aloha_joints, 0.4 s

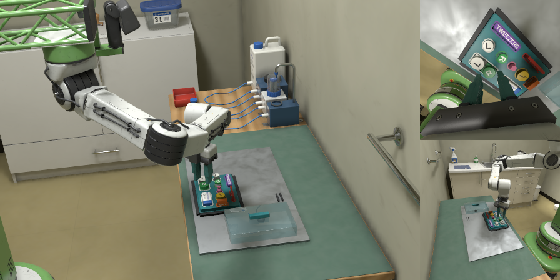R joints 54 82 -108 118 -106 78 16, 672 29 870, 0 0 -100, 77 -63 0, 34. Torso joints 435. Base. Camera 598 -1555 1861, 6 88 -47, 99 -10 -7
[0.948, 1.433, -1.890, 2.062, -1.849, 1.359, 0.281, 0.36, 0.435, 0.000, 0.000, 0.000]

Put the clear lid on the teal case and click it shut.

[1.050, 1.468, -1.820, 1.986, -1.770, 1.386, 0.294, 0.32, 0.435, 0.000, 0.000, 0.000]
